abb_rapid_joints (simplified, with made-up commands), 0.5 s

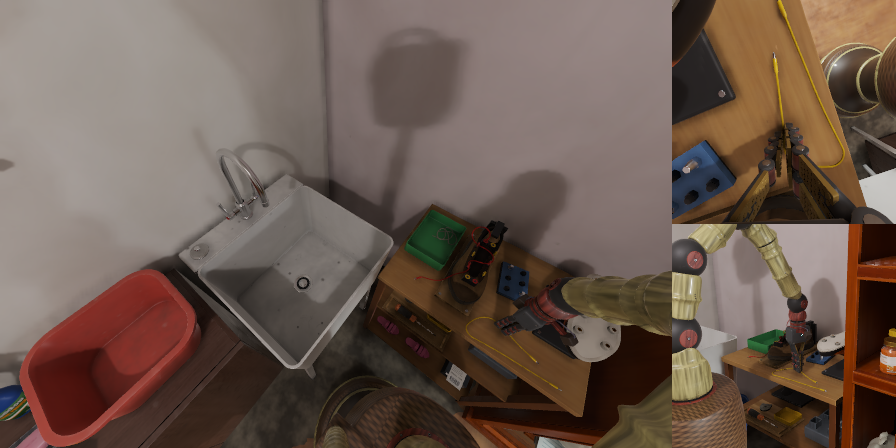R joints 8 13 31 105 0 31 -78, 514 -66 27, 0 -1 -100, -94 34 0, 2. Torso joints 159. Base. Head 39 54. Camera 34 237 841, 46 37 -81, 62 -78 0
MoveAbsJ [7.7,13.2,31.1,104.8,-0.5,30.9,-77.6], v10, fine, tool0;
g_MoveTo 2.3;
Set_torso [159.5];
Set_base [0.0,0.0,0.0];
Set_head [38.6,53.9];

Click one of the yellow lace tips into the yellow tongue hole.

MoveAbsJ [3.3,17.5,29.7,99.3,-0.5,33.3,-61.5], v150, fine, tool0;
g_MoveTo 0.3;
Set_base [0.1,-0.1,0.0];
Set_head [38.5,53.9];
